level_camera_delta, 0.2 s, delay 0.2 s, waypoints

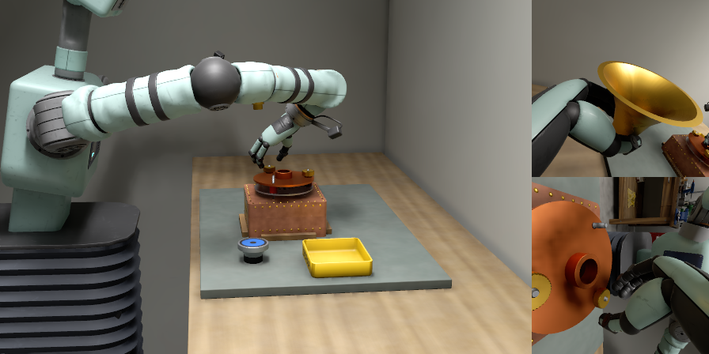R 6 367 1591, -16 79 59, -90 12 -41, 33, tips 12 17 104, 20 62 105, 6 62 105. L -23 285 1972, 9 31 -95, -100 0 -9, 28, tips 13 -18 104, 20 -58 105, 5 -59 105. Base. Camera 1363, 0 25 97, 100 1 0

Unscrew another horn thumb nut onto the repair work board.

R500500499500500500499t500500500i500500500m500500500 L500500499500500500486t501487497i499508498m501506499 B500500500
